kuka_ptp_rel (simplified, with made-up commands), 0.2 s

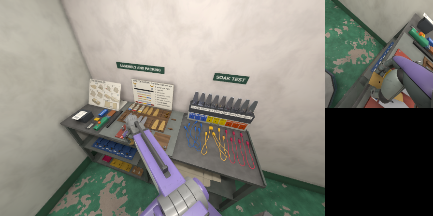R joints 10 84 60 12 -76 -45, 585 -62 840, -35 -17 -92, 76 51 -39, 39, tips 15 21 121, 24 75 123, 7 75 123, -8 30 73, -18 32 66. Torso joints 624. Base. Camera 20 113 1616, 59 -52 -62, -66 -75 0

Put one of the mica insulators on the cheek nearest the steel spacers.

PTP_REL {A1 -0.18, A2 -0.01, A3 2.3, A4 -0.02, A5 0.05, A6 0.18}
GRIP(24.1)
SET_base({forward -3.6, left -1.2, turn_left 0.09})
